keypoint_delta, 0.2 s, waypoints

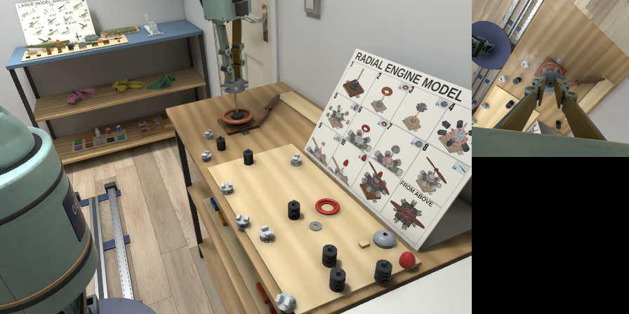R -41 372 1073, -1 100 0, 63 0 77, 25. Camera 1353, -5 53 84, 100 9 0

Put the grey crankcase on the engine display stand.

R500506500503500504497500497
